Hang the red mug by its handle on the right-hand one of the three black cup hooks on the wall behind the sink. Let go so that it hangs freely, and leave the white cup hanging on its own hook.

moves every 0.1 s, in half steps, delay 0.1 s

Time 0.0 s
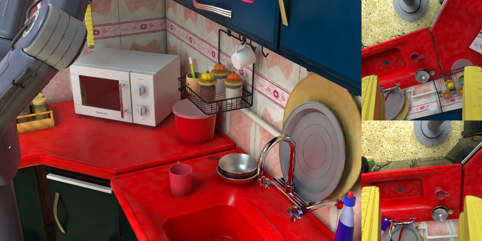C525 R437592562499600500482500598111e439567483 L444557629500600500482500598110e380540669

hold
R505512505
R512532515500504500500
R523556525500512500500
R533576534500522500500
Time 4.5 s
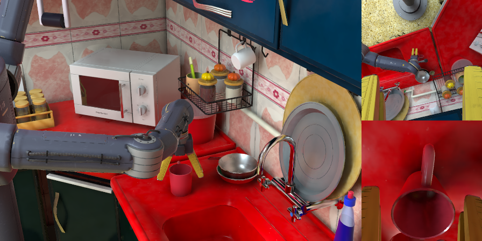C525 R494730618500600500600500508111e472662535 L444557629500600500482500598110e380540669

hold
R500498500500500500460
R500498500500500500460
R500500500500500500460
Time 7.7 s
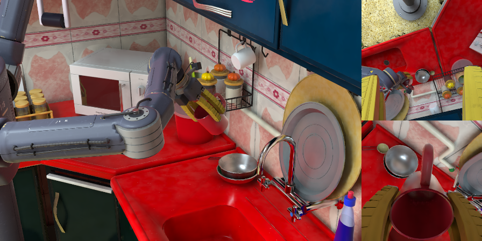C525 R522664605559577524565472429071e474629507 L444557629500600500482500598110e380540669

R555434487528520482500e493474477
R557436491530520482500e496484482
R560438492530518482500e496494486
R562442494530518484500e497494490
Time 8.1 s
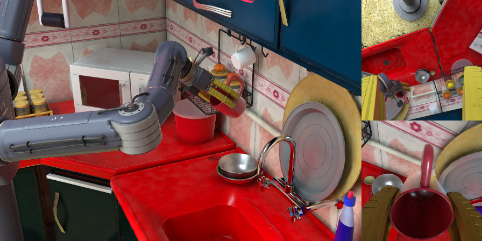C525 R535650603572563529550482416071e473626503 L444557629500600500482500598110e380540669

R564444500532516484500e500494498
R566448508532514482500e501494504
R568452515528510482500e502506518
R571456521522508483500e506516530
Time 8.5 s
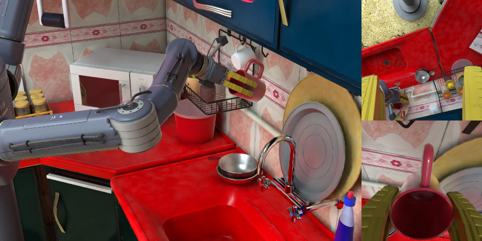C525 R549639604582546534540497408071e473625504 L444557629500600500482500598110e380540668

R561468522515504488500e504504534
R547478520507502491500e500486532
R524488513e499486520
R507496505
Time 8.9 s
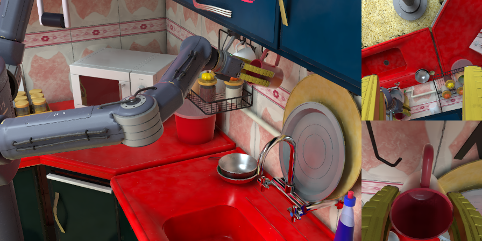C525 R560634608585539534537501407071e474624511 L444557630500600500482500598110e380540668

hold
hold
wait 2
R500500502
hold
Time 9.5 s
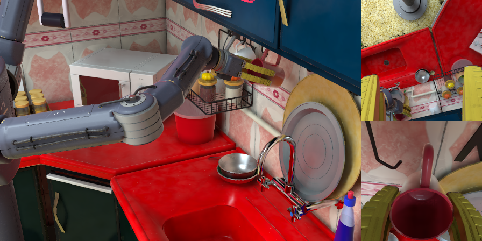C525 R560634608585539534537500407071e474624511 L444557629500600500482500598110e380540669

hold
hold
R497502510
R497504521
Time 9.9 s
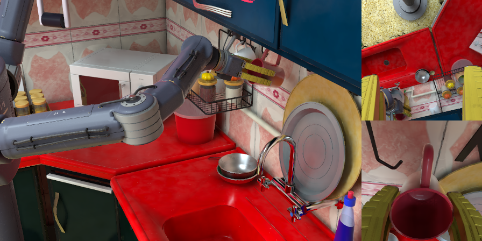C525 R560634609585539535537500407071e474624512 L444557629500600500482500598110e380540669

R496504529
R496504531e499488526
R494506533500500498500e497478527
R492508531e497484525
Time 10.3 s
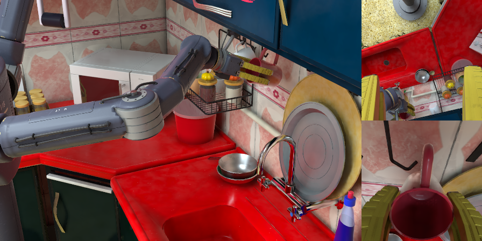C525 R559636616586539534537500407071e474622517 L444557629500600500482500598110e380540668

R493514527
R497518521
R500522514
R499518508
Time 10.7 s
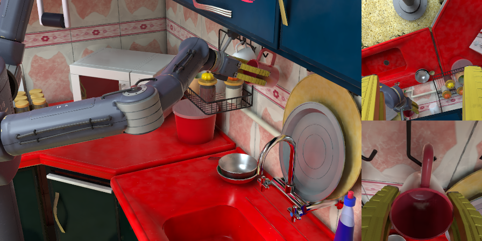C525 R558639621586539534537500407071e474623521 L444557629500600500482500598110e380540668

R501514504
R500510500e500494500
hold
R500502500
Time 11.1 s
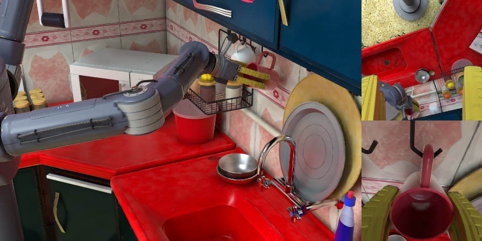C525 R558641621586538534537500407071e474623522 L444557629500600500482500598110e380540669

hold
hold
R498502500498498500537
hold
hold
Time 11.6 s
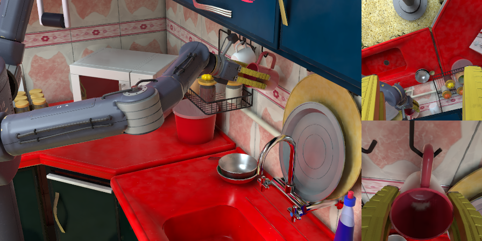C525 R558641621585539535538500407071e474623522 L444557629500600500482500598110e380540669

hold
hold
hold
hold
R502500500
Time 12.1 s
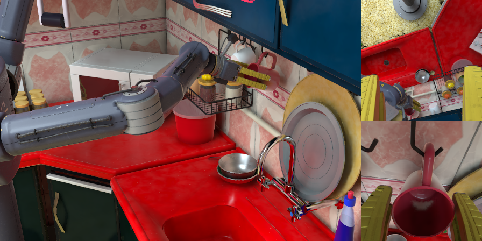C525 R558642621585539535538500408105e474623522 L444557630500600500482500598110e380540669

hold
hold
R496500499
R483500492
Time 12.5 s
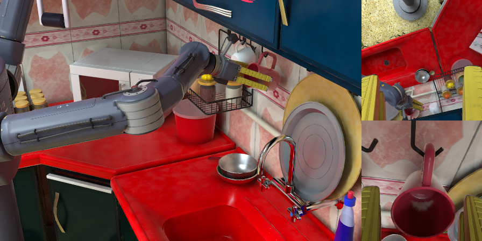C525 R558642621585539535538499408110e474623521 L444557629500600500482500598110e380540669

R466500484
R443498477
R424498469
R411498463e489462443
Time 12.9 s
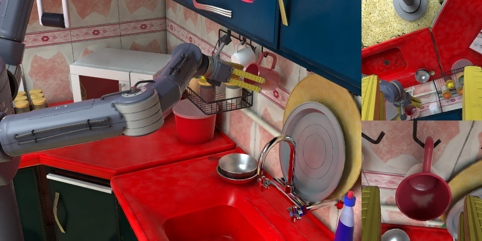C525 R549642617586538535538499408110e473620513 L444557630500600500482500598110e381540669

R406500459e481436448
R415500464e477426461
R432502472e477434475
R451502480e480448484
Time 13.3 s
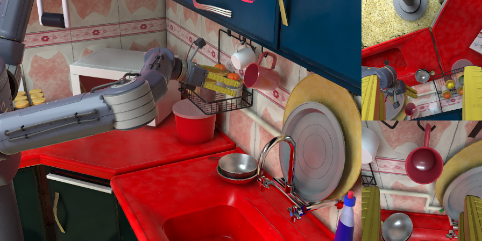C525 R530641610586538535538499408110e469607503 L444557629500600500482500598110e381540669

R466500484e485462490
R483500492e492478497
hold
hold
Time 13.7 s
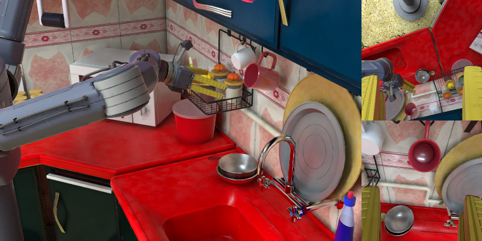C525 R524642607586538535538499407110e467602502 L444557629500600500482500598110e380540669

hold
R498500500
hold
R500500500
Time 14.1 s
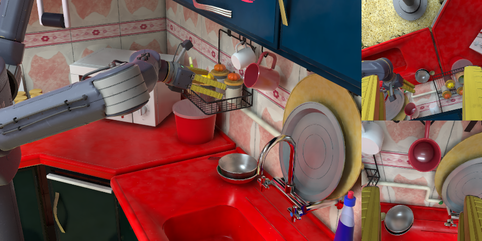C525 R524642607585539535538499407110e467602502 L444557629500600500482500598110e380540669

hold
hold
hold
hold
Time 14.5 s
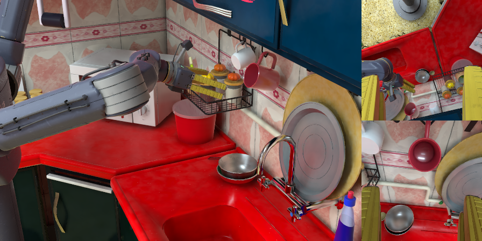C525 R524642607585539535538499407110e467602502 L444557629500600500482500598110e380540669

done
